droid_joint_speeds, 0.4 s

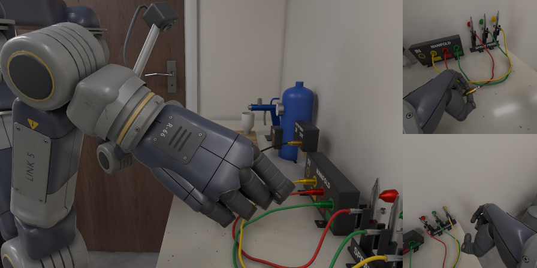R joints 37 33 1 120 28 -102 43, 482 -352 1021, 52 48 -71, 68 -73 0, 16, tips 17 25 106, 17 69 107, 6 43 74, -10 40 66, -21 40 59. L joints -23 19 -20 101 -5 -76 57, 450 -100 832, 1 -46 -89, -100 -7 2, 0, tips 19 -40 105, 18 -62 107, 6 -45 63, -10 -42 56, -22 -42 51. Torso joints 522. Base. Camera 434 -664 1179, -3 96 -29, 100 4 0

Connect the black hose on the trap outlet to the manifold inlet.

[0.00, 0.00, 0.00, 0.00, 0.00, 0.00, 0.00, 0.82, 0.000, 0.000, 0.000, 0.000, 0.000, 0.000, 0.000, 0.000, 0.000, 0.000, 0.000, 0.000, 0.000, 0.000, 0.000, -0.05, 0.22, 0.12, 0.04, -0.23, -0.46, 0.52, 0.99, 0.000, 0.000, 0.000, 0.000, 0.000, 0.000, 0.000, 0.000, 0.000, 0.000, 0.000, 0.000, 0.000, 0.000, 0.000, 0.000, 0.000, 0.000, 0.000]
